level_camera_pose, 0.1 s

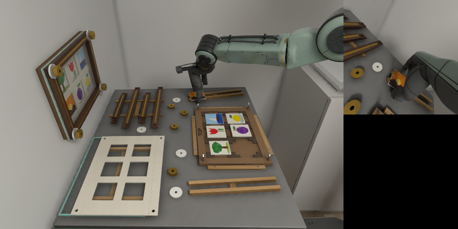R 80 498 842, 7 100 3, -14 -2 99, 43, tips 20 13 149, 19 99 150, 8 52 89, -14 49 80. Base. Camera 1306, -2 58 81, 100 4 0
R520624461507600503486498599043t500500500i500500500m500500500r500500500 B500500500

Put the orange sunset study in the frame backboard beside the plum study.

R520626460506600503486498599043i500501500
